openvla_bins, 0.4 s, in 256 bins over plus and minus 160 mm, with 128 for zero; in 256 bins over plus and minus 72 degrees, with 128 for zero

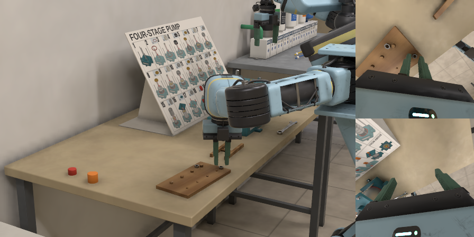R 371 -323 2274, 1 95 30, 77 -20 61, 101. L 129 124 1603, 1 95 30, 100 -1 0, 20. Base. Camera 638, 0 -95 -30

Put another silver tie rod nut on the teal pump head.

128 128 128 128 128 128 235 128 142 132 128 128 128 0 128 128 128
